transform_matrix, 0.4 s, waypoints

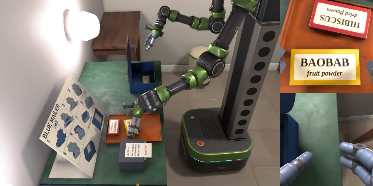R 493 -201 136, 50 -2 -87, -5 -100 0, 39, tips 0 -29 145, 12 28 146, -12 28 147. L 634 403 35, 43 6 -90, 7 -100 -4, 125, tips 0 71 146, 12 -70 147, -12 -70 147. Base. Camera 591 1269 953, -1 -77 -64, -100 6 -5
right matrix: 0.866 -0.045 0.498 0.493 -0.040 -0.999 -0.021 -0.201 0.499 -0.001 -0.867 0.136; gripper: 0.039; thumb: 0.000 -0.029 0.145; index: 0.012 0.028 0.146; middle: -0.012 0.028 0.147
left matrix: 0.899 0.072 0.432 0.634 0.049 -0.997 0.065 0.403 0.436 -0.037 -0.899 0.035; gripper: 0.125; thumb: 0.000 0.071 0.146; index: 0.012 -0.070 0.147; middle: -0.012 -0.070 0.147
base: 0.000 0.000 0.000

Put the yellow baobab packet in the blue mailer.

right matrix: 0.866 -0.045 0.499 0.493 -0.040 -0.999 -0.021 -0.201 0.499 -0.002 -0.867 0.136; middle: -0.012 0.027 0.147
left matrix: 0.898 0.073 0.434 0.633 0.049 -0.997 0.066 0.404 0.437 -0.038 -0.899 0.022; gripper: 0.113; thumb: 0.000 0.066 0.146; index: 0.012 -0.064 0.147; middle: -0.012 -0.064 0.147
